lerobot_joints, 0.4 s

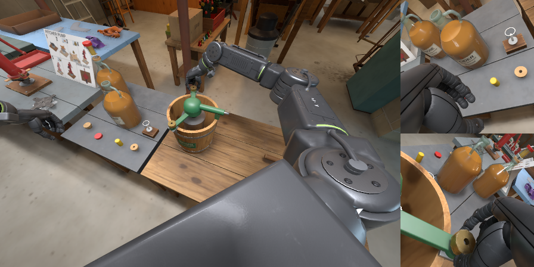R joints 75 48 -73 73 98 -58 -33, 629 -243 267, 1 2 -100, 64 77 2, 14, tips 8 21 105, 18 57 106, 5 37 58, -9 35 52, -18 34 47. L joints 109 58 -114 90 99 -59 5, 561 299 313, -22 8 -97, -88 42 23, 23, tips 13 -21 105, 18 -56 106, 4 -57 106, -11 -57 103, -23 -59 92. Torso joints 753. Base. Camera 119 -31 691, 50 -25 -83, -44 -90 0
{"right_j1.pos": 74.6, "right_j2.pos": 47.5, "right_j3.pos": -73.3, "right_j4.pos": 72.5, "right_j5.pos": 97.9, "right_j6.pos": -58.1, "right_j7.pos": -32.6, "right_grip.pos": 17, "right_thumb_x.pos": 7.9, "right_thumb_y.pos": 20.6, "right_thumb_z.pos": 104.7, "right_index_x.pos": 18.1, "right_index_y.pos": 57.0, "right_index_z.pos": 105.8, "right_middle_x.pos": 5.4, "right_middle_y.pos": 37.3, "right_middle_z.pos": 57.9, "right_ring_x.pos": -8.5, "right_ring_y.pos": 35.2, "right_ring_z.pos": 52.1, "right_little_x.pos": -18.5, "right_little_y.pos": 33.9, "right_little_z.pos": 47.1, "left_j1.pos": 108.8, "left_j2.pos": 57.7, "left_j3.pos": -113.7, "left_j4.pos": 90.1, "left_j5.pos": 99.3, "left_j6.pos": -58.5, "left_j7.pos": 4.9, "left_grip.pos": 28, "left_thumb_x.pos": 12.6, "left_thumb_y.pos": -21.5, "left_thumb_z.pos": 104.7, "left_index_x.pos": 17.6, "left_index_y.pos": -56.4, "left_index_z.pos": 105.7, "left_middle_x.pos": 3.7, "left_middle_y.pos": -57.0, "left_middle_z.pos": 105.9, "left_ring_x.pos": -10.5, "left_ring_y.pos": -57.4, "left_ring_z.pos": 102.5, "left_little_x.pos": -23.4, "left_little_y.pos": -58.7, "left_little_z.pos": 91.6, "t1.pos": 753.4, "forward.pos": 0.0, "left.pos": 0.0, "turn_left.pos": 0.0}

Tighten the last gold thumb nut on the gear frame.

{"right_j1.pos": 74.6, "right_j2.pos": 47.7, "right_j3.pos": -73.3, "right_j4.pos": 72.8, "right_j5.pos": 97.9, "right_j6.pos": -58.1, "right_j7.pos": -32.4, "right_grip.pos": 1, "right_thumb_x.pos": 14.6, "right_thumb_y.pos": 18.0, "right_thumb_z.pos": 104.7, "right_index_x.pos": 11.4, "right_index_y.pos": 58.6, "right_index_z.pos": 105.7, "right_middle_x.pos": 5.4, "right_middle_y.pos": 37.3, "right_middle_z.pos": 57.2, "right_ring_x.pos": -8.5, "right_ring_y.pos": 35.2, "right_ring_z.pos": 51.7, "right_little_x.pos": -18.1, "right_little_y.pos": 34.0, "right_little_z.pos": 46.7, "left_j1.pos": 108.8, "left_j2.pos": 57.8, "left_j3.pos": -113.7, "left_j4.pos": 90.2, "left_j5.pos": 99.3, "left_j6.pos": -58.5, "left_j7.pos": 4.9, "left_grip.pos": 28, "left_thumb_x.pos": 12.6, "left_thumb_y.pos": -21.5, "left_thumb_z.pos": 104.7, "left_index_x.pos": 17.6, "left_index_y.pos": -56.4, "left_index_z.pos": 105.8, "left_middle_x.pos": 3.2, "left_middle_y.pos": -56.8, "left_middle_z.pos": 105.8, "left_ring_x.pos": -10.6, "left_ring_y.pos": -58.1, "left_ring_z.pos": 102.7, "left_little_x.pos": -23.6, "left_little_y.pos": -58.5, "left_little_z.pos": 91.7, "t1.pos": 753.4, "forward.pos": 0.0, "left.pos": -0.1, "turn_left.pos": 0.0}
